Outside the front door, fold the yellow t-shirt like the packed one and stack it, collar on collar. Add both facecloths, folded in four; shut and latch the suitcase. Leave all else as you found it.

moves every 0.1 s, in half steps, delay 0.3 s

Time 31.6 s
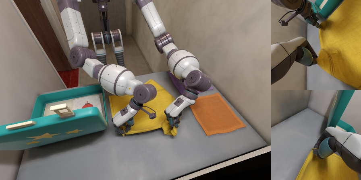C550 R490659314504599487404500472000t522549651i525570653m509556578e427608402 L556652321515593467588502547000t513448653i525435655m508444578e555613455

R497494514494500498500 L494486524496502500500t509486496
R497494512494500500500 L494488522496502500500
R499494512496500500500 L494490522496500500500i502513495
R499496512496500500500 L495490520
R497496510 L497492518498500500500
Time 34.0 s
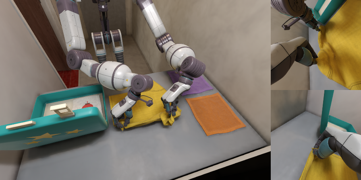C550 R489654320506597477404500472000t522549651i525570653m509556578e419615405 L553643333517590460588504547000t513448653i525435655m508444578e559620470

R495496514494502500500e498522524 L496494528496500498500
R495498516494500498500e494522522 L494498530496500498500
R495498516492500497500 L494500532494500500500
R495498518492500499500 L496500534494500500500
R495502520492500499500 L493506536494500500500
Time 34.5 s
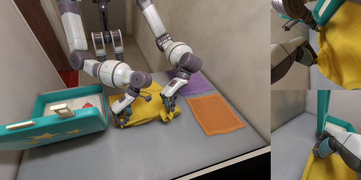C550 R488653324507596472404499473000t522549651i525570653m509556578e420621411 L552642339518588457588505547000t513448653i525435655m508444578e560623476

R495504520492500497500 L493506536494500500500
R495504518492500497500 L493510536496500498500
R495506520492500499500 L496512534496500498500
R495508520492500499500 L496514532494500500500e493518542
R495508518492500497500 L496516532494502500500e491518541
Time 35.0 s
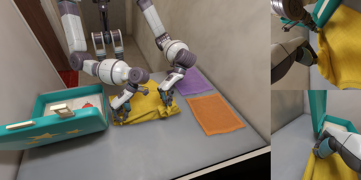C550 R487653328509593465404499473000t522549651i525570653m509556578e416626416 L550642348519586452588507547000t513448653i525435655m508444578e561628488

R495508516494500498500 L494518530494500500500
R495510514494500500500 L496518526496500498500
R495510512494502500500 L496520524496500498500
R497510510494500498500 L496516522496500500500
R497508508496500498500 L499516518496500500500
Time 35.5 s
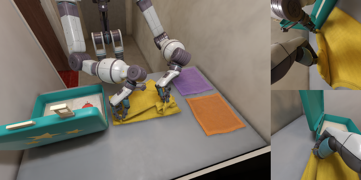C550 R485655333511590458404499473000t522549651i525570653m509556578e411630421 L549647357520583448588508546000t513448653i525435655m508444578e560632501

R497506508496500500500 L499514514
L499508508
hold
hold
hold
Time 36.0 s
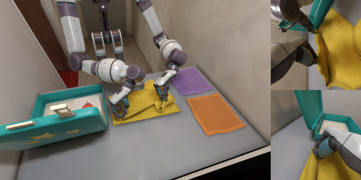C550 R484657335511588455404498473000t522549651i525570653m509556578e409632423 L548650361521581446588508546000t513448653i525435655m508444578e559634506

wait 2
R500496496502500500500 L501492492
R503494490504500500500 L503486482502500500500
R503492484506500502500 L506482476504500500500
R503494482508500503500 L506482474506500502500
R505492480508500503500 L506482472506500502500
R505492482508500501500 L506480468506500500500
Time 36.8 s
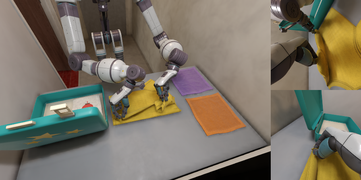C550 R485656334511589456404499473000t522549651i525570653m509556578e410631422 L549648359521582446588508546000t513448653i525435655m508444578e560633503

R503492480508500503500 L508482467506500500500
R504492478508500503500 L508482467506500502500
R506496478510500503500 L507488464506500502500e498486452
R508496478510500503500 L507488462508500503500e496486450
R506496476510500503500 L509490461508500501500
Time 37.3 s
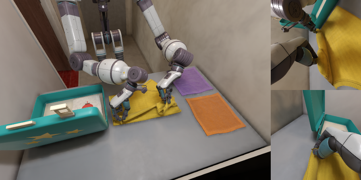C550 R486654329509592462404498473000t522549651i525570653m509556578e414628418 L550644352520585450588507546000t513448653i525435655m508444578e562629494

R506498476510500503500 L509490461508500501500t509485496i502515495
R506498476512500503500e518474477 L509494461508500503500t509486496i502514495
R506498478512500503500e518472477 L509496461508500503500
R506500478510500503500 L509500461506498500500
R506504478510500503500 L509506461506498500500t509483496
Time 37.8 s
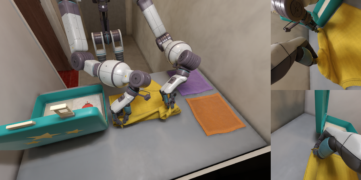C550 R487653324507596471404498473000t522549651i525570653m509556578e420623413 L552642342518588456588505547000t513448653i525435655m508444578e562624480

R506506478510500501500 L509514461506500502500t510481495i503515495
R506508478510500501500 L509516461506500502500t509482495i502513495
R505510480508500503500 L509522463506500500500t509483496
R505514482508498503500 L507528464506500500500t509481495i502516494
R505516480508498503500 L507532464506500500500t510479494i503519493
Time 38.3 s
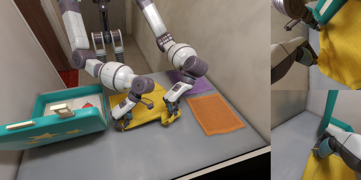C550 R489654318504598481404499473000t522549651i525570653m509556578e426616408 L554643332516591462588504547000t513450654i525437655m508444578e560618467

R503518482508500503500 L508534467506500500500t510477492i504522491
R505520484508500501500e517476485 L506536468506500500500t510474491i504524490
R503518484508500501500e513474481 L508536469506500500500t511472490i505526489
R503518486508500503500e515472483 L506536470504498500500t511471489i505527488
R503518488506500502500e515474485 L504538474504498500500
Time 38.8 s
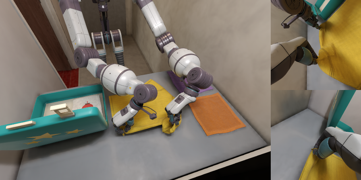C550 R490658313502599489404499472000t522549651i525570653m509556578e432610405 L556651322514594468588502547000t513448654i525436655m508444578e556612456

R503518490506500500500e513476487 L506536478504500500500
R503516490506500500500e513476487 L506534478
R503516492e515478489 L505532480502500500500
R503514492504500500500e511482491 L503530486504500500500
R500506496e506488494 L501512488t510473490i504524489
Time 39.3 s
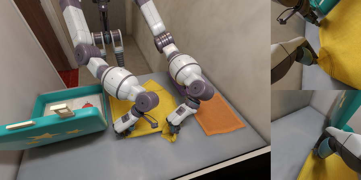C550 R491664310500600497404499472000t522549651i525570653m509556578e437601400 L558662314513595473588501547000t513448653i526437655m508444578e551605444

Re502496498 Lt510475491i504523490
R500500500 Lt510477493i503520492
Lt510480494i503518493
Lt509484496i502514495
hold
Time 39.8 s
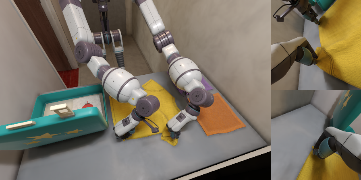C550 R491666309500600499404500472000t522549651i525570653m509556578e439598399 L559667311513596475588501547000t513448653i525436655m508444578e549601440

L502498498
hold
hold
hold
hold
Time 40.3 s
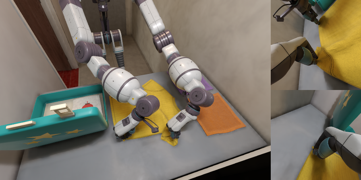C550 R491667309500600499404500472000t522549651i525570653m509556578e439599399 L559667311513596475588500547000t512449654i525436655m508444578e549602440

R498500498 L502500500t510485496i502513496
R496500498t501510496i502490496m500500502e492498493 L504500502t509494498i501505498m500500502
R494500498t499494500i499505500m500498508e489496489 L506500502t508510500i499489500m500501505
Rt499482502i498515502m500497510e489496491 L506500502t506522501i497479501m500501511
R496500500t499481502i497517502m500499511 L506500502t510518500i497477501m500500510
R496500500i498514502 L506500502t504516499i498482499m500499506
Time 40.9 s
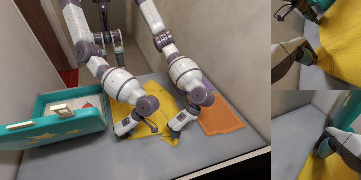C550 R491667308500600499404499472000t522548651i525570653m509555581e437598398 L559667312513596475588500547000t513451653i525437655m508445580e549602440

R494502500t500491501i499508501 L506502502t502506499i499492499m500500503
R496502498t500494500m499500502 L506500502i500497499m500500502
R496502498i500502500 L506500502
R494502498 L506500502m500500502
L506500502
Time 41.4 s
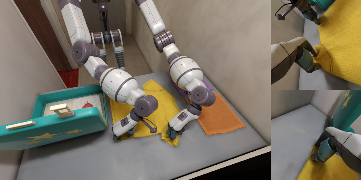C550 R490666308500600499404500472022t521529653i522587655m509554592e436598397 L561667312513596475588500547022t522471653i523412655m509445591e550602441

R494502500i500500499 L504500502m500501501
Rt500505500i500495499m500500499 L502500500
Rt501510499i501491499m500500496
Rt501515498i501487498
Rt501514497i502487497m500500496
